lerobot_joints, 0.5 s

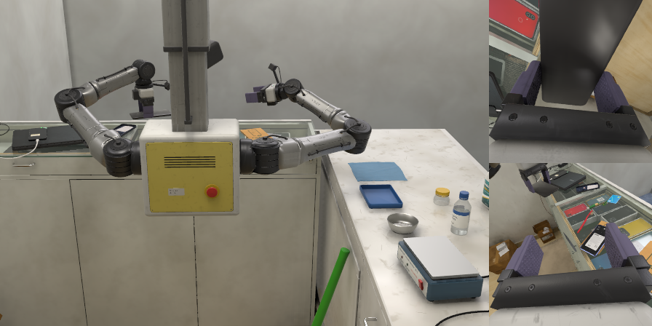R joints 88 65 -69 109 -41 38 -42, 523 -208 258, 34 92 -17, 94 -34 0, 90. L joints 108 42 -86 94 105 -104 -15, 530 221 188, 0 0 -100, -94 -34 0, 77. Torso joints 271. Base. Camera -1773 -141 866, 93 -1 -36, -2 -100 -1
{"right_j1.pos": 87.5, "right_j2.pos": 65.5, "right_j3.pos": -68.7, "right_j4.pos": 109.2, "right_j5.pos": -41.1, "right_j6.pos": 37.8, "right_j7.pos": -41.8, "right_grip.pos": 95, "left_j1.pos": 107.8, "left_j2.pos": 41.5, "left_j3.pos": -86.4, "left_j4.pos": 94.3, "left_j5.pos": 104.9, "left_j6.pos": -104.3, "left_j7.pos": -15.0, "left_grip.pos": 82, "t1.pos": 271.2, "forward.pos": 0.0, "left.pos": 0.0, "turn_left.pos": 0.0}

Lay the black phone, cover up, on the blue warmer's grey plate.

{"right_j1.pos": 87.5, "right_j2.pos": 65.5, "right_j3.pos": -68.6, "right_j4.pos": 109.2, "right_j5.pos": -41.0, "right_j6.pos": 37.9, "right_j7.pos": -41.8, "right_grip.pos": 95, "left_j1.pos": 107.9, "left_j2.pos": 41.5, "left_j3.pos": -86.3, "left_j4.pos": 94.3, "left_j5.pos": 105.0, "left_j6.pos": -104.2, "left_j7.pos": -15.0, "left_grip.pos": 75, "t1.pos": 271.3, "forward.pos": -8.0, "left.pos": 0.1, "turn_left.pos": -2.1}
